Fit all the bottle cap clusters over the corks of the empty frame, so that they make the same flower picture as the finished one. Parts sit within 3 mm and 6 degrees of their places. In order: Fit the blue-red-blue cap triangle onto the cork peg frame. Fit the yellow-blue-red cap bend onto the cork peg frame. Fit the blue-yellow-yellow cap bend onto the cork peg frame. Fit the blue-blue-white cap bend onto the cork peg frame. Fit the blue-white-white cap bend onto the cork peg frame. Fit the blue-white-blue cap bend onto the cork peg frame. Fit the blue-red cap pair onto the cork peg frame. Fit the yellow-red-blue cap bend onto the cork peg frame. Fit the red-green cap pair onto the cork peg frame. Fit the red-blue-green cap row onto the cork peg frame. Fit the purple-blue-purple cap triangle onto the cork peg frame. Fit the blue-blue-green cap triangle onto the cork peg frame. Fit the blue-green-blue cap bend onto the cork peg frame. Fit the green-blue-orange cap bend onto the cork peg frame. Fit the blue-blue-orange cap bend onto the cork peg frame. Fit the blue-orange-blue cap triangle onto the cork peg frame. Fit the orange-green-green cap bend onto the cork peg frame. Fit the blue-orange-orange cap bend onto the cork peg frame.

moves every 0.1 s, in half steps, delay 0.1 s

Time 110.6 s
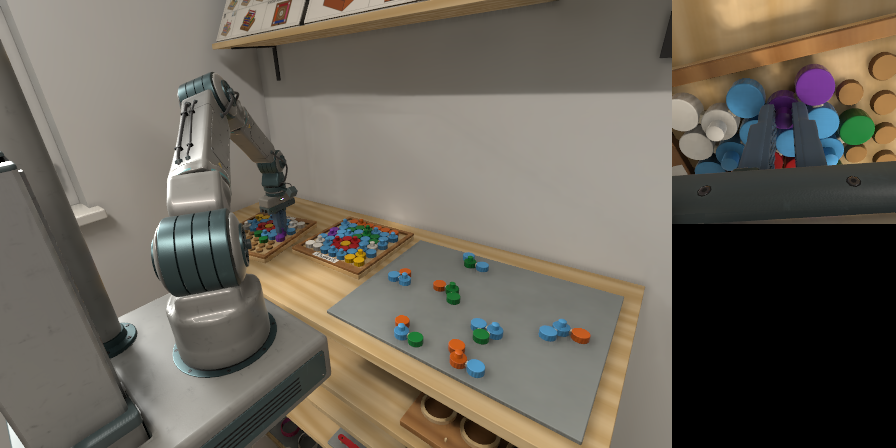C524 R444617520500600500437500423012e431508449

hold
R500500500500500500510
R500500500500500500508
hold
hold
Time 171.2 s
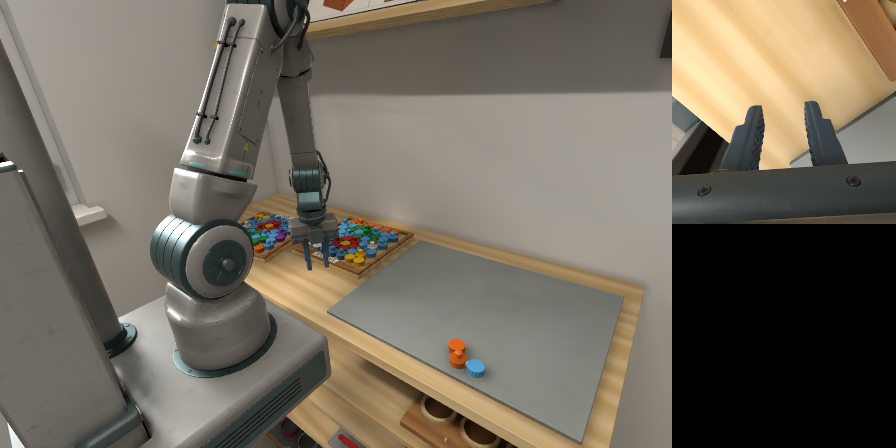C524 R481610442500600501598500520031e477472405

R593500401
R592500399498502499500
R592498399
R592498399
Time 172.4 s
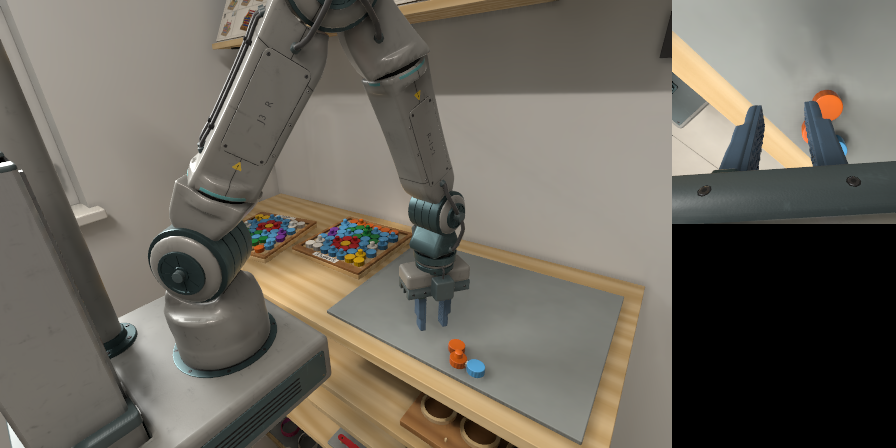C524 R537610382500600500598500518031e499475361

R530526468
R512520486
hold
hold
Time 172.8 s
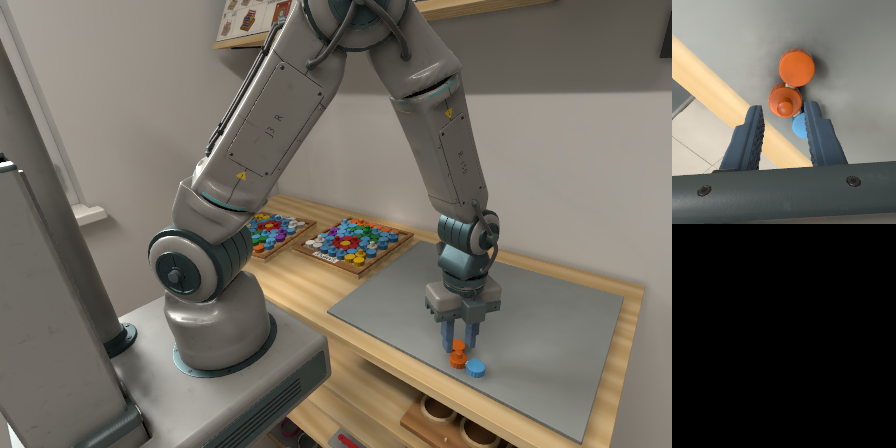C524 R544615374500600500598500518031e505480356

hold
hold
R500518500
R500534500
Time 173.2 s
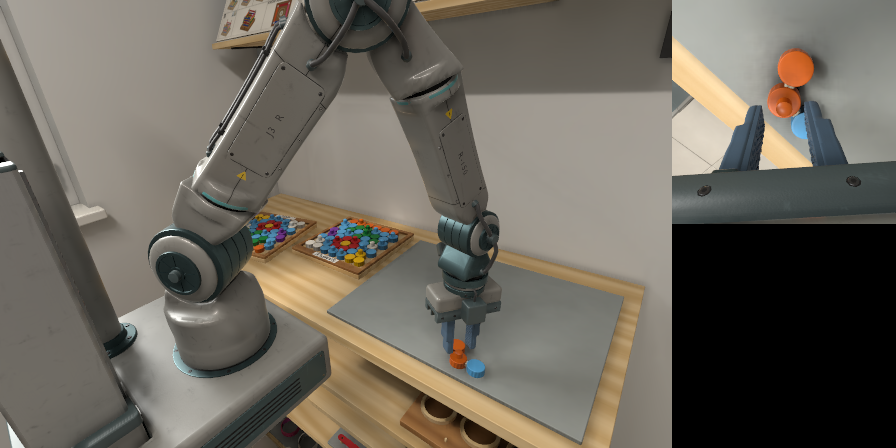C524 R544615374500600500598500518031e505480356

R500532500
R500514500500500500468
R498504499
hold
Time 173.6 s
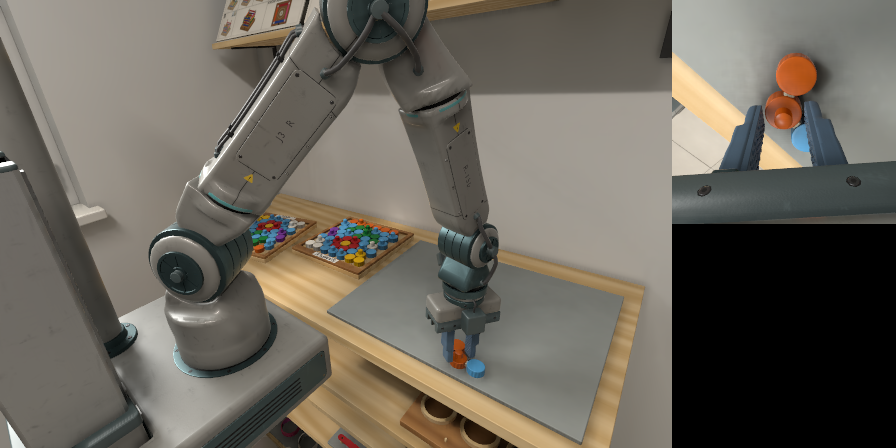C524 R544620374500600500598500518029e508483357

hold
hold
hold
R499474502
R493446508500498500500
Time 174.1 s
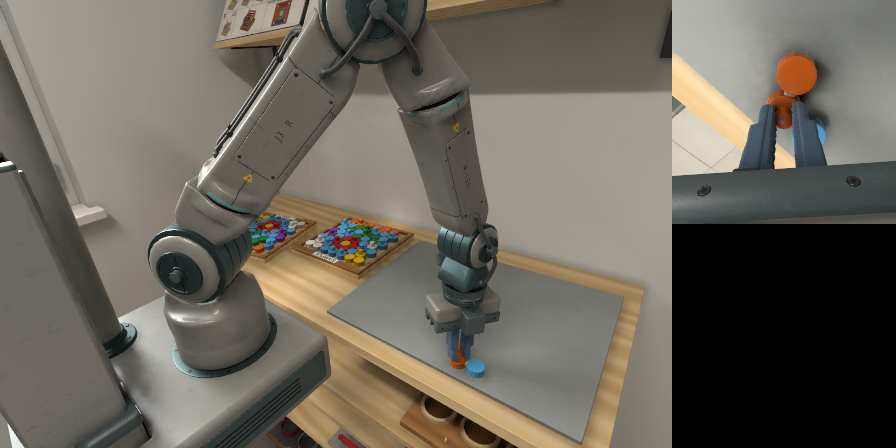C524 R544620374500600500598500518012e508483357

R471434531500492500500
R446444557500484500500
R425466581500478500500
R412482593502474501500
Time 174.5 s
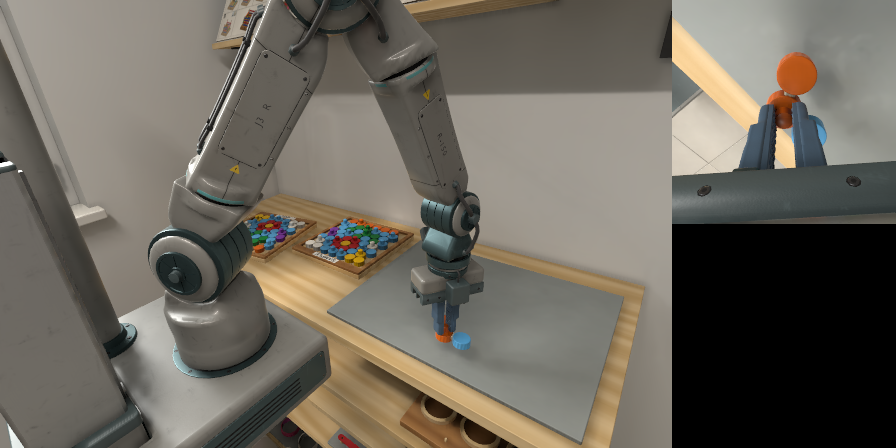C524 R537608382501600500597499525012e499475358

R405494598500472503500
R405498598500472503500
R405500598500472500500
R405500598500472500500
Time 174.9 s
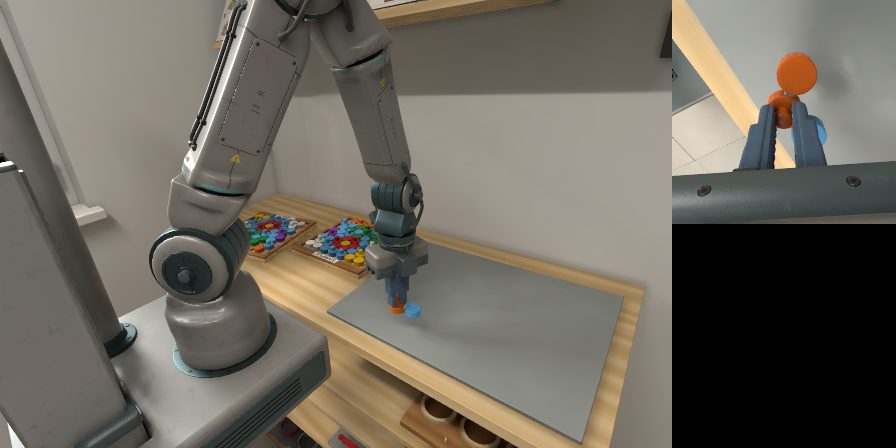C524 R519607401500600500591500543012e492470370

R405500598500472500500
R405500598502472501500
R405500598502472501500
R407500599502472501500
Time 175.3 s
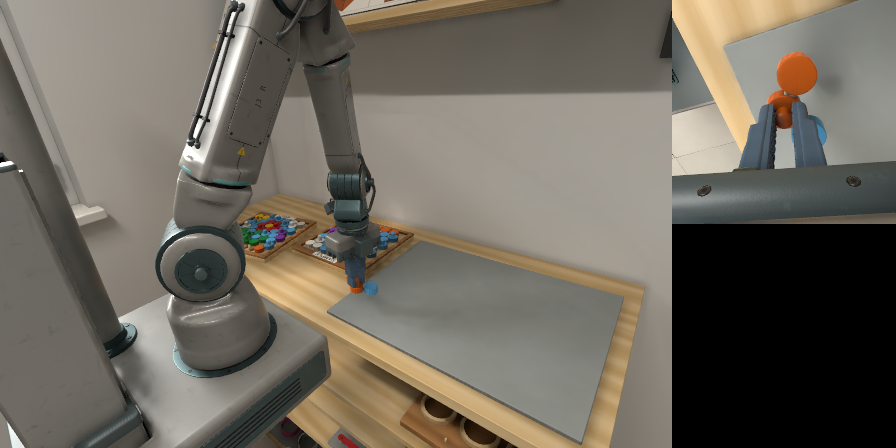C524 R499607421501600500580500560012e486469384

R407500599502472501500e485512564
R407502599500472503500e488514563
R408500598500472500500e485518566
R405500598500472500500e483520569
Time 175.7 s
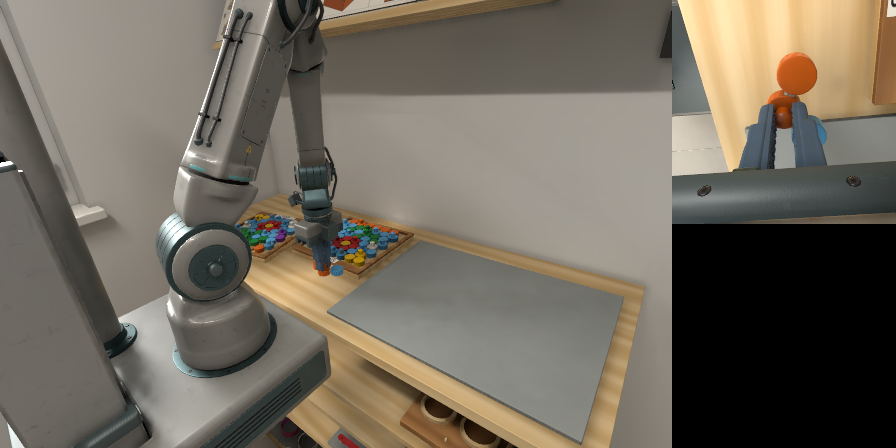C524 R481607441500600500567500574012e482471397

R405500598500472500500
R407500599502474501500
R407500599502474501500
R408500598502472501500
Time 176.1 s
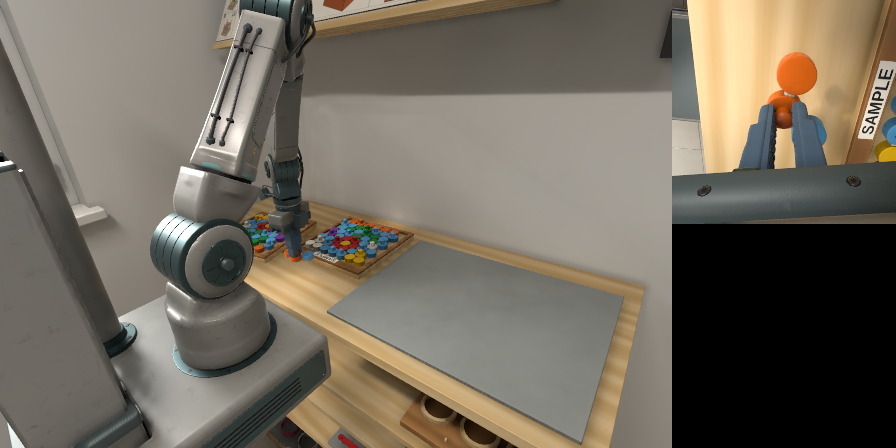C524 R461607461500600500552500585012e478475411

R408500598500472500500
R407500599500472500500
R407500599502472501500
R408500598502472501500
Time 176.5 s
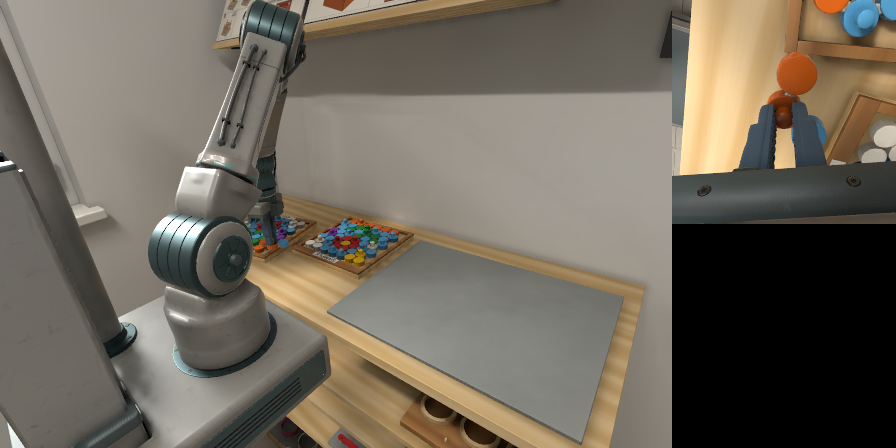C524 R442607481500600499534500594012e472484426

R416504589502476501500
R426508576500478500500
R450514555501484498500
R471518533503490500500
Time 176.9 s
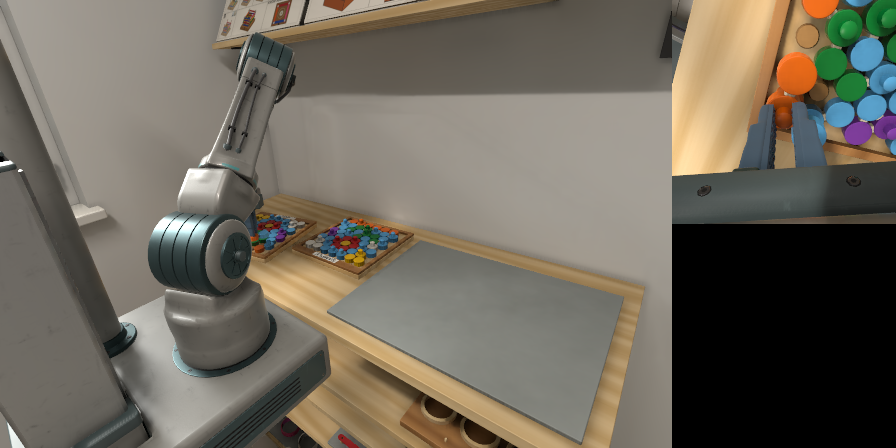C524 R426608497500600499518501598012e466494439

R488514514
hold
hold
hold
hold
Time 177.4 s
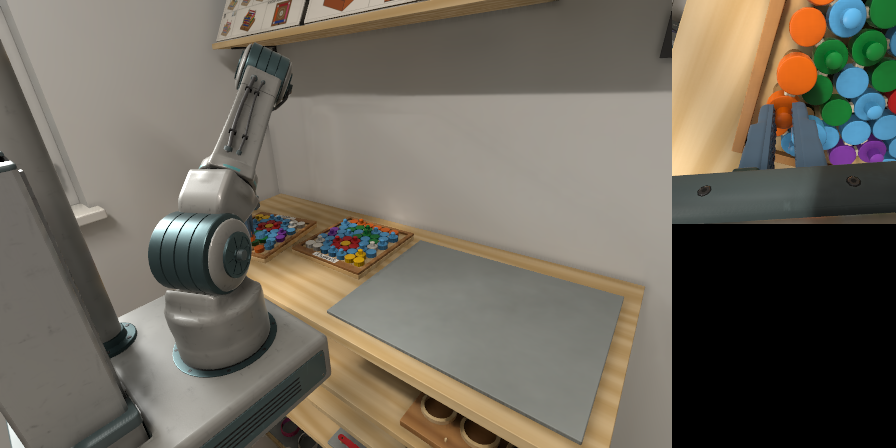C524 R423610500500600500515500599012e463498443

R500514500
R500530500500502500500
R500536500
R498530499
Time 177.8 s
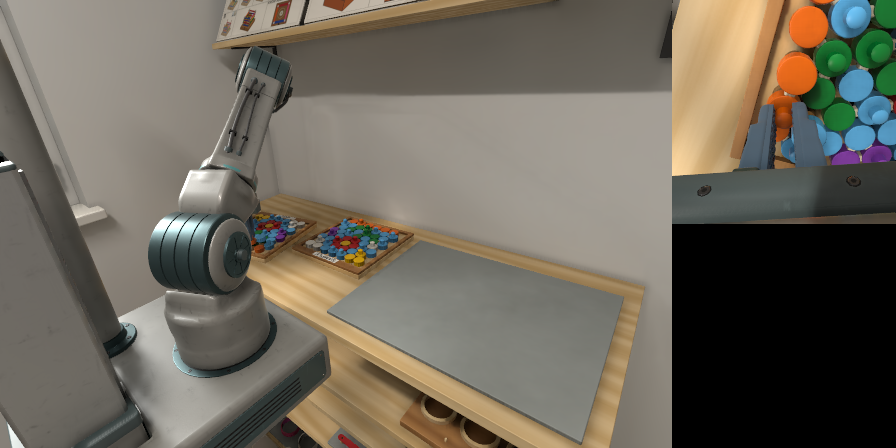C524 R423614500500600500516500599012e463500444

R498522499
R500516500
R500508500
hold
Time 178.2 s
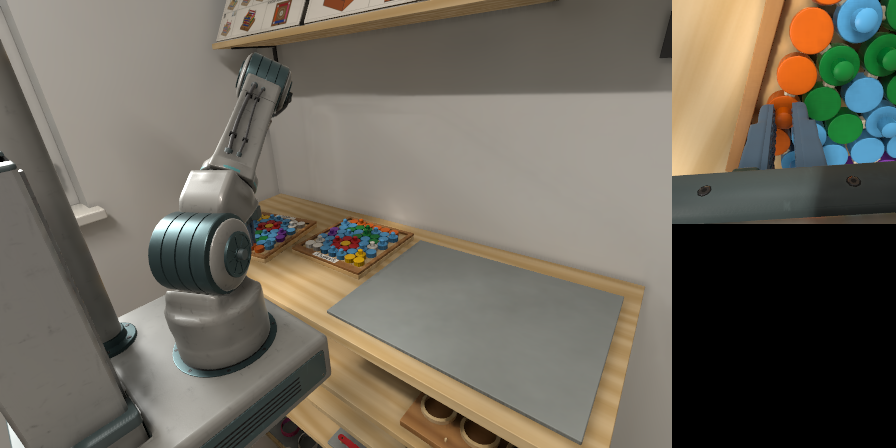C524 R423618500500600500516500599012e462502446

hold
hold
R500500500500500500510
R500500500500500500508
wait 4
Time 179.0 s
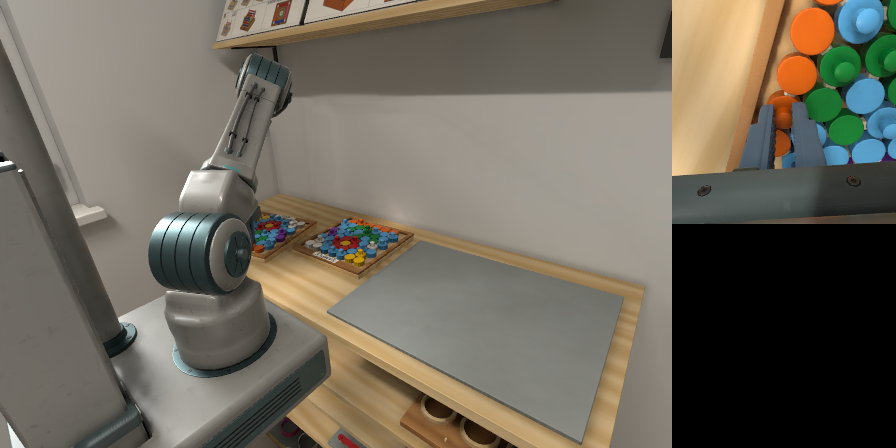C524 R423618500500600500516500599018e462503446

hold
hold
R501472498
R504442495500502500500
R512420474500510500500
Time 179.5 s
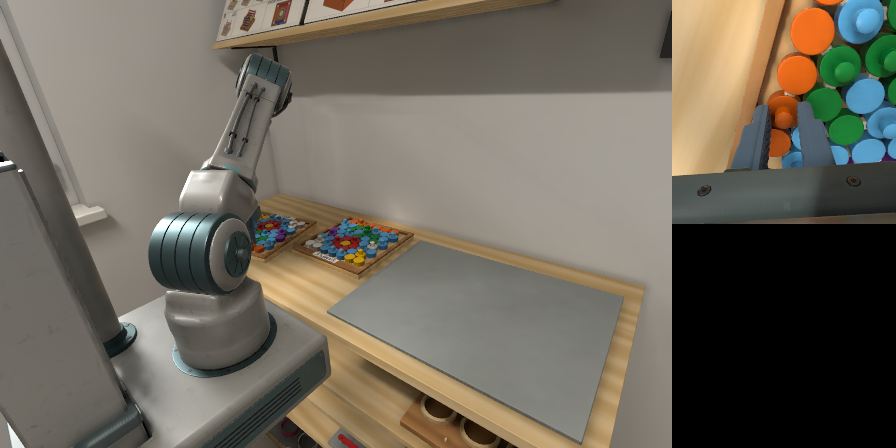C524 R423617500500600500516500599020e462502445

R522416447500518500540e519430438
R530416425500528500540
R537420411498536499540
R544432400497540500540
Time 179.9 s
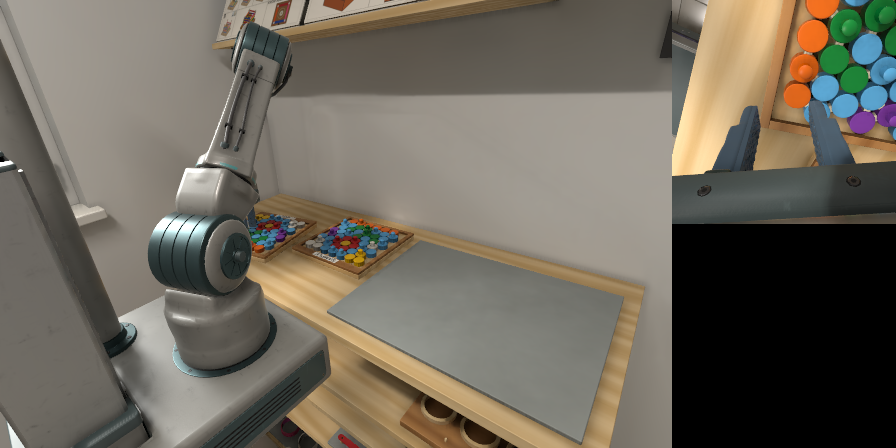C524 R427601492500600501527499596053e465488433

R543446395497542500540
R548468389499542502518
R547488384500542500500
R548500383498540499500
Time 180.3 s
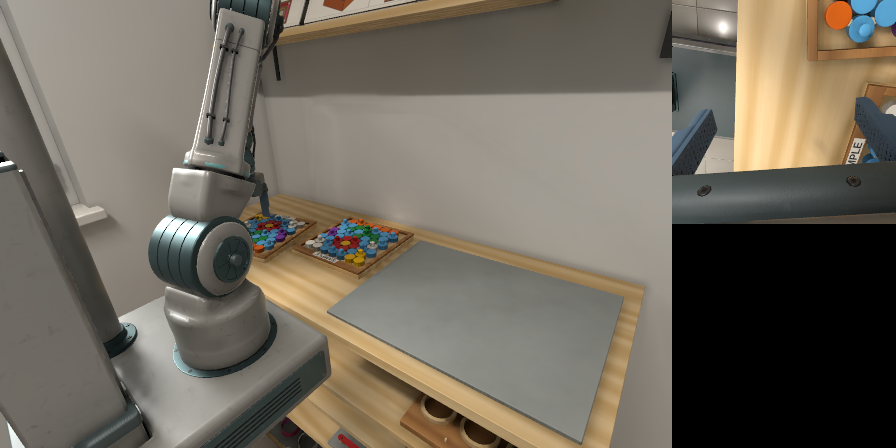C524 R436589471500600501553500585110e465472412

R546500389497538500500
R535500417497530500500
R523500449498520499500
R510500477
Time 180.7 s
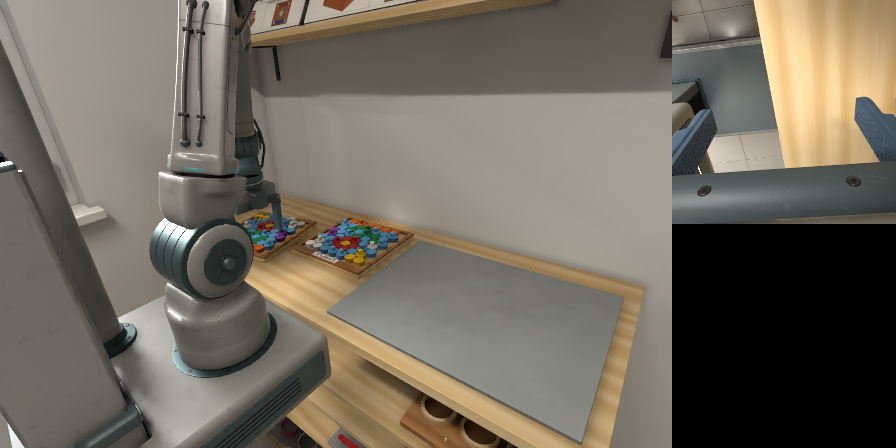C524 R445589450500600500573500568110e460464395

R504500493
hold
hold
hold
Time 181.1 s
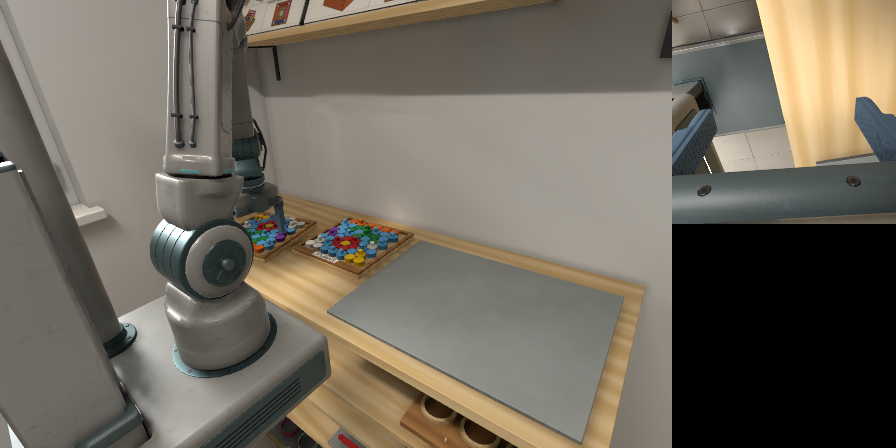C524 R446589447501600500576500565110e459463392

hold
hold
hold
hold
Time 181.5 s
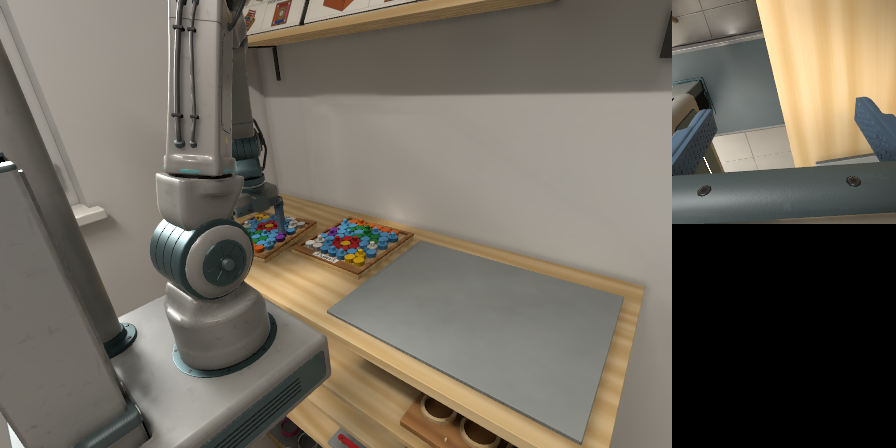C524 R446589447501600500576500565110e459463393

hold
hold
hold
hold
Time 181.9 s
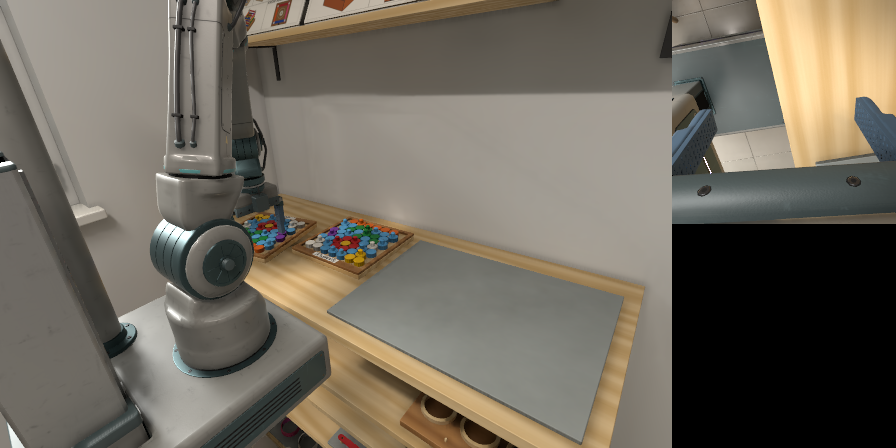C524 R446589447501600500576500566110e459463393

done
